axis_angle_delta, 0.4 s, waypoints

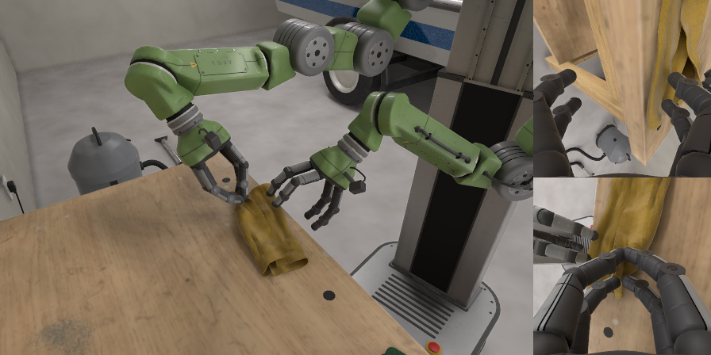R 594 -200 932, -24 47 -85, 95 -8 -31, 0, tips 18 -2 147, 18 7 148, -18 5 148, -18 -9 147. L 497 -141 871, 63 -32 -71, 63 -32 71, 100, tips 18 58 147, 18 -58 147, -18 -58 147, -18 58 147. Camera 943 247 1364, -56 -59 -58, -71 70 -3

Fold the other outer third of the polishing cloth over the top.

right position: 0.0 0.0 0.0; thumb: 0.0 3.2 -2.2; index: 0.0 -4.5 -3.5; middle: 0.0 -4.5 -3.6; ring: 0.0 4.3 -3.2
left position: -0.1 0.0 -1.5; rotation: -0.02 0.50 -0.87 0.2; gripper: 10.0; thumb: 0.0 0.0 0.0; index: 0.0 -0.1 0.0; middle: 0.0 0.0 0.0; ring: 0.0 0.0 0.0
